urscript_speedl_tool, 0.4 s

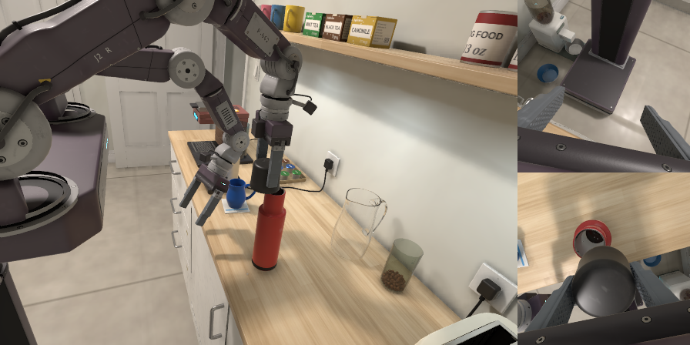R 55 334 638, 0 100 -1, 33 -1 -95, 72. L -146 547 745, -43 82 -38, -60 6 80, 104. Camera 647, 5 46 89, 99 -11 0

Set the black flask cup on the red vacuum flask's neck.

speedl(in_tool([-0.007, -0.017, 0.018, 0.02, 0.00, -0.09]), a=5) # right
rq_move(139) # right
speedl(in_tool([-0.032, -0.084, -0.028, 0.83, 0.12, -0.73]), a=5) # left
rq_move(13) # left
